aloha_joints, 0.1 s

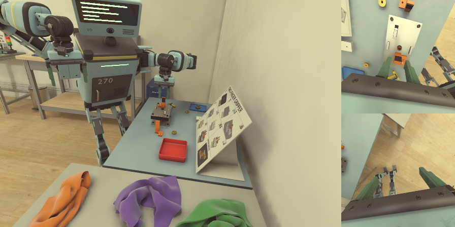R joints 11 135 35 115 133 -81 42, 407 -288 293, 0 0 -100, 0 -100 0, 110. L joints 121 44 -82 117 96 -98 29, 441 177 153, 0 -1 -100, -70 -71 0, 36. Torso joints 389. Base. Camera 1234 -396 531, -70 56 -45, 60 80 7
[2.107, 0.769, -1.428, 2.047, 1.678, -1.704, 0.505, 0.33, 0.194, 2.352, 0.603, 2.001, 2.315, -1.416, 0.730, 1.00, 0.389, 0.000, 0.000, 0.000]

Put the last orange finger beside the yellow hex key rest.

[2.097, 0.776, -1.471, 2.059, 1.647, -1.661, 0.506, 0.33, 0.197, 2.352, 0.604, 2.000, 2.317, -1.418, 0.730, 1.00, 0.388, 0.000, 0.000, 0.000]
